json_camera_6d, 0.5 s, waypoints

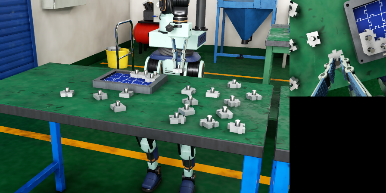R 154 -150 1559, 0 95 31, -91 -13 39, 17. Base. Camera 480, 0 -94 -33
{"arm": {"position": [0.154, -0.150, 1.559], "rotation": [-0.409, 0.281, -0.868, -0.913, -0.127, 0.388], "gripper": 0.017}, "base": [0.000, 0.000, 0.000]}

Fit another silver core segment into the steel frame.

{"arm": {"position": [0.100, -0.146, 1.548], "rotation": [-0.903, 0.106, -0.416, -0.428, -0.291, 0.856], "gripper": 0.000}, "base": [0.000, 0.000, 0.000]}
